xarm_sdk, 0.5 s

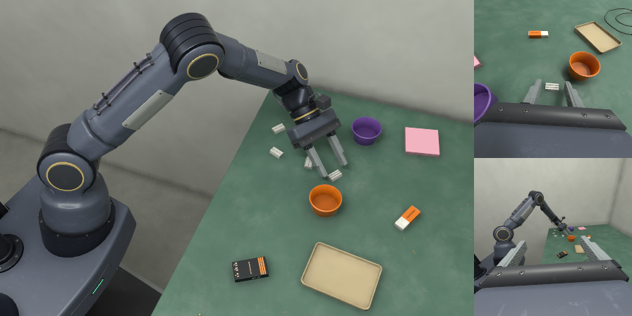R 471 -71 313, -22 97 -7, 97 22 -1, 110. L 471 555 29, 70 -33 -63, -43 -90 0, 46. Camera 697 -59 920, -38 47 -80, 83 54 -8
right.set_servo_cartesian([471.3, -70.7, 313.2, -171.0, -85.9, 94.0])
right.set_gripper_position(850)
left.set_servo_cartesian([470.7, 554.8, 29.4, 179.9, -51.1, -25.2])
left.set_gripper_position(355)

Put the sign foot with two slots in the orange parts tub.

right.set_servo_cartesian([471.5, -70.7, 313.1, -171.8, -86.0, 94.7])
left.set_servo_cartesian([473.3, 554.0, 19.0, 179.9, -51.1, -25.2])
left.set_gripper_position(46)
